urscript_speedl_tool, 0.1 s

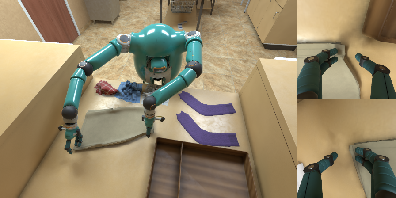R -465 834 353, -15 90 -40, 17 43 89, 43, tips 0 -31 146, 12 29 147, -12 29 147. L -36 832 444, -7 99 -13, -9 -14 -99, 43, tips 0 31 146, 12 -29 147, -12 -29 147. Base. Camera 878, -4 77 64, 100 5 0

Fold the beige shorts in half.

speedl(in_tool([0.005, -0.006, -0.044, 0.00, 0.00, 0.00]), a=5) # right
rq_move(165) # right
set_thumb([0.000, 0.000, 0.000]) # right
set_index([0.000, 0.000, 0.000]) # right
set_middle([0.000, 0.000, 0.000]) # right
speedl(in_tool([-0.006, 0.013, -0.056, 0.00, 0.00, 0.00]), a=5) # left
rq_move(165) # left
set_thumb([0.000, 0.000, 0.000]) # left
set_index([0.000, 0.000, 0.000]) # left
set_middle([0.000, 0.000, 0.000]) # left
set_base([0.000, 0.000, 0.00])
